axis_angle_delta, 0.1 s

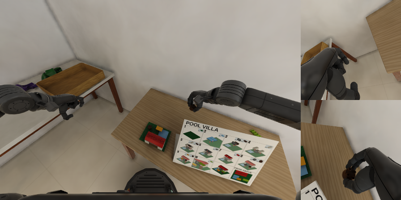R 416 -233 299, 0 0 -100, 98 22 0, 24, tips 15 26 124, 24 64 126, 6 66 125, -11 43 56, -22 42 51. L 375 373 313, 0 0 -100, -97 25 0, 32, tips 15 -15 108, 16 -80 109, 7 -44 74, -10 -40 66, -22 -39 59. Base. Head 0 47. Camera 70 0 728, 68 0 -73, 0 -100 0

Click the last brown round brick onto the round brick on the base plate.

right position: 0.5 3.7 -3.0; rotation: 0.00 0.00 -1.00 6.0; gripper: 1.0; thumb: 0.2 1.8 -0.5; index: -0.1 -0.9 -0.3; middle: 0.0 -0.7 -0.3; ring: 0.0 0.0 0.0; little: 0.0 0.0 0.0
left position: 0.0 0.0 0.0; rotation: -0.99 -0.08 -0.14 0.1; gripper: 3.2; thumb: 0.0 0.0 0.0; index: 0.0 0.0 0.0; middle: 0.0 0.0 0.0; ring: 0.0 0.0 0.0; little: 0.0 0.0 -0.1
